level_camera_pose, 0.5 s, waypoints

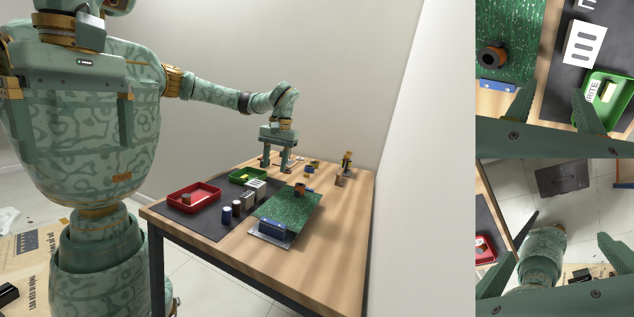R -206 88 304, 0 100 0, -52 0 -85, 110. L 132 219 672, -1 100 1, -85 -1 53, 48. Base. Camera 316, 2 29 96, 100 -8 0
R448522326500600500448500415110 L533555418499600501415499553048 B500500500

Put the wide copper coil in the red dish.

L551554403500600500415500553048
